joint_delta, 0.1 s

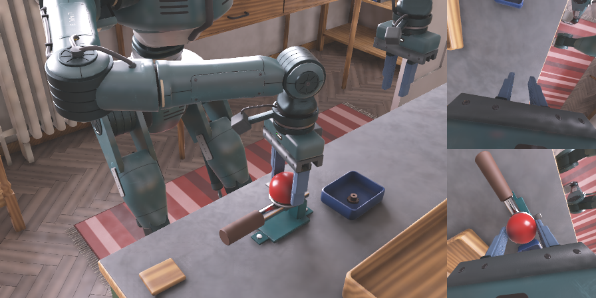R joints 80 25 -86 89 -99 90 170, 484 -80 90, 0 0 -100, -96 26 0, 58. L joints 109 55 -113 107 -82 80 -41, 443 261 154, 0 0 -100, -100 0 0, 30. Torso joints 357. Base. Camera 896 -541 586, -65 51 -57, 62 79 0

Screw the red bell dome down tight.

R499500501500500500511491 B500500500
